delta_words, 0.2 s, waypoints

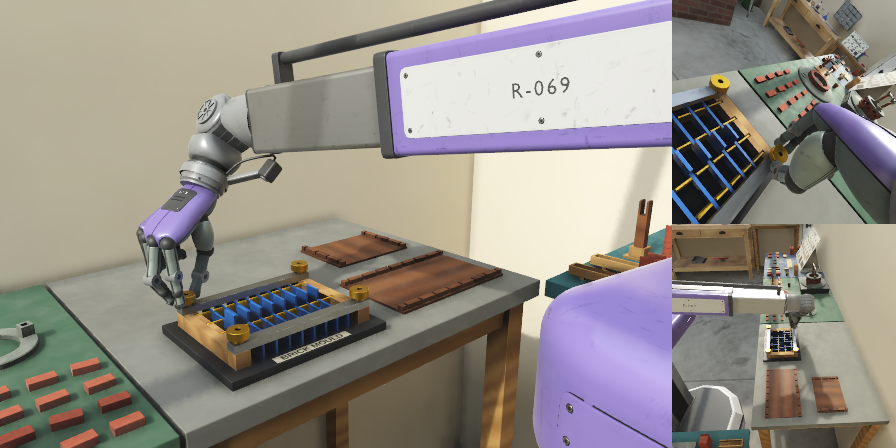R -196 282 687, 1 100 0, -56 0 -83, 18, tips 14 31 121, 24 65 123, 6 64 122, -8 30 74, -17 31 65. Base. Camera 337, 0 27 96, 100 1 0

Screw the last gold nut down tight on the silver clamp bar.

R up 1 near 1 cw 27 close 15t504510497i499494499m500498500r500499496l501499496 B500500500
